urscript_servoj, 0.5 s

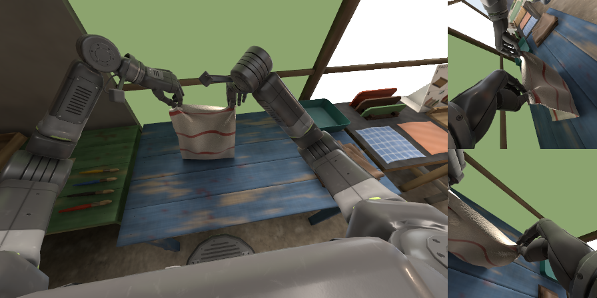R joints 59 20 -41 108 25 -105 46, 528 -103 1141, 14 0 -99, 99 -1 14, 0, tips 16 43 123, 22 55 127, 3 56 126, -13 47 122, -28 49 109. L joints 67 30 -41 92 80 -83 -40, 531 98 1161, 31 -4 -95, -10 99 -7, 0, tips 20 -47 122, 19 -62 127, 4 -49 122, -12 -50 122, -28 -52 109. Torso joints 393. Base. Head -8 52. Camera 68 -10 1478, 61 -9 -79, -14 -99 0
servoj([1.0318, 0.3490, -0.7111, 1.8915, 0.4332, -1.8362, 0.7973]) # right
rq_move(255) # right
set_thumb([0.016, 0.043, 0.123]) # right
set_index([0.022, 0.055, 0.127]) # right
set_middle([0.003, 0.056, 0.126]) # right
set_ring([-0.013, 0.047, 0.122]) # right
set_little([-0.028, 0.049, 0.109]) # right
servoj([1.1698, 0.5289, -0.7131, 1.6110, 1.3885, -1.4419, -0.7041]) # left
rq_move(255) # left
set_thumb([0.020, -0.047, 0.122]) # left
set_index([0.019, -0.062, 0.127]) # left
set_middle([0.004, -0.049, 0.122]) # left
set_ring([-0.012, -0.050, 0.122]) # left
set_little([-0.028, -0.052, 0.109]) # left
set_torso([0.393])
set_base([0.000, 0.000, 0.0000])
set_head([-0.1386, 0.9076])

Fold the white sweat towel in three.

servoj([0.9286, 0.3656, -0.7356, 2.0269, 0.3918, -1.9073, 0.8863]) # right
set_thumb([0.021, 0.077, 0.102]) # right
set_index([0.019, 0.029, 0.114]) # right
set_middle([0.005, 0.042, 0.119]) # right
set_little([-0.027, 0.049, 0.109]) # right
servoj([1.0943, 0.5643, -0.7226, 1.6849, 1.4226, -1.4641, -0.6678]) # left
set_thumb([0.021, -0.078, 0.102]) # left
set_index([0.020, -0.034, 0.115]) # left
set_middle([0.005, -0.045, 0.120]) # left
set_base([0.000, 0.000, 0.0003])
set_head([-0.1406, 0.9076])
